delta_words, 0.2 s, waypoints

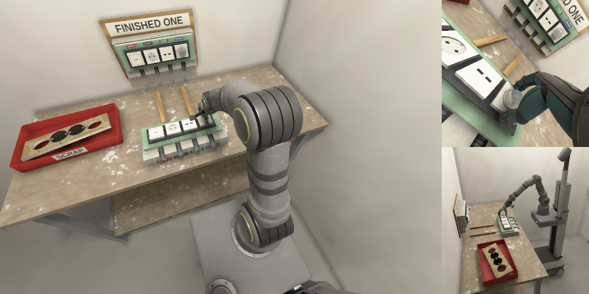R -72 553 536, -1 100 1, -33 -2 94, 52, tips 12 8 104, 20 72 105, 5 73 105. Base. Camera 642, 0 82 57, 100 0 0

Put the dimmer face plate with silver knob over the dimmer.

R right 1 up 1 tipnear 1 tipright 1 close 15t504540488i499479497m499480496
